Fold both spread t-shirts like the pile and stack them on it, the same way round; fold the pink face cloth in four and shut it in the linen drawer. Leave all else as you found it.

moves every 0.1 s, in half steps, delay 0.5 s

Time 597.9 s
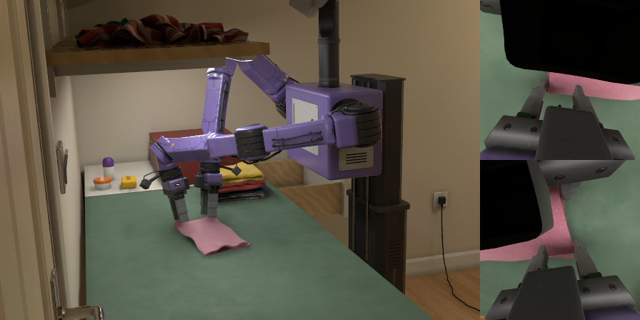C513 R470647711493598482459514590048e493518752 L450647701518598493538486408050e506579654

L500508502
hold
hold
hold
hold
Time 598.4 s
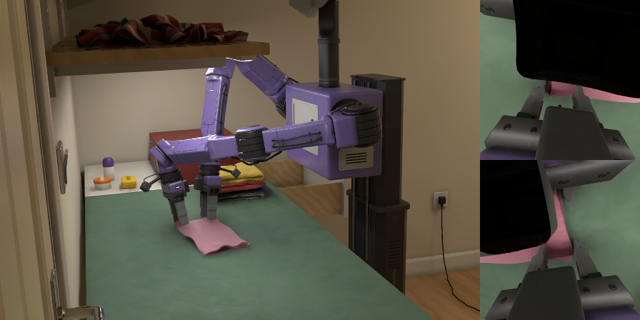C513 R470650712493598482459514590048e492520751 L450650701518598493538486408050e507580657

R500502500 L502502500
R500504500 L502506500
R500506500 L502508498
R500506498 L502508498
R500506498 L502508498
R498506498 L502510498
R498508498
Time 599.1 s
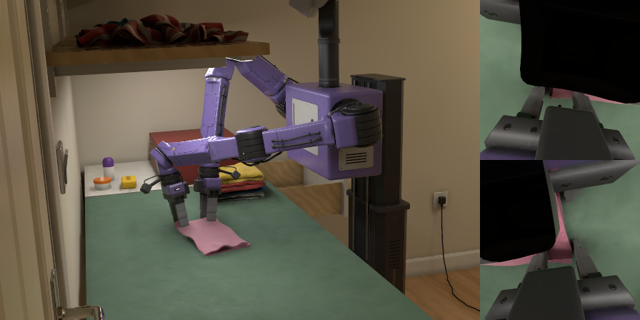C513 R469651712493598482459514590048e491520751 L450651702518598493538486408050e507581657

L502508498
R498506498
R498504498498500500497 L502506498498500498494
R500504498
R501504496498498500494 L503506496498500498494
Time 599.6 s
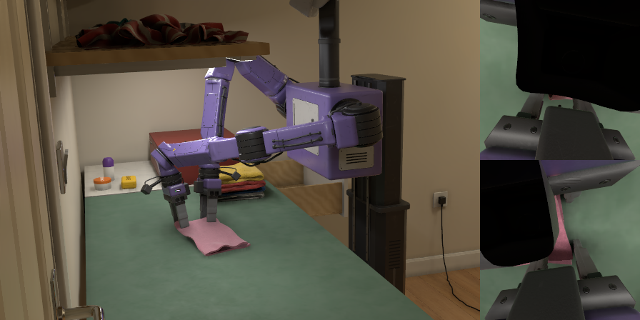C513 R469652712493598482459514590048e491521750 L450652702517598493538487408050e507581657

R501504494 L503506494
R503504492500500500491 L503504492498500498492
R503504490500500500490 L503506490
R503502492500500500496 L503504490500500500495
R503502492 L506504489
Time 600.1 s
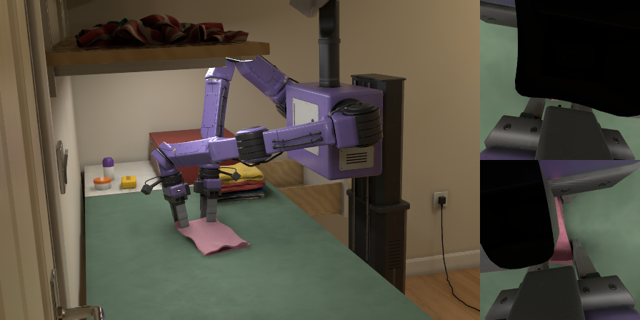C513 R469652711493598482459514590039e491521750 L450652702517598493538487409039e507581656

R503504492500500500492 L503504490500500500494
R503504490 L503504490
R503504492500500500495 L503506492500500498495
R503502492 L503506490
R503504492500500500494 L503506492500500500494
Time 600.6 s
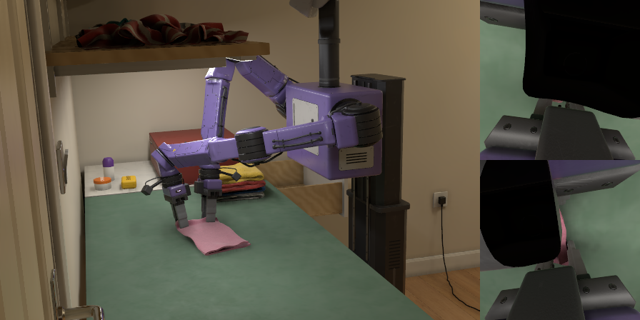C513 R470652710493598482458514590027e491521749 L451652701517598493538487409026e507581655

R503504490 L503506490
R503504492500500500493 L501506490500500500493
R505504491500500500493 L501506490
R503506492 L501506490500500498495
R503506490 L501506490500500498495
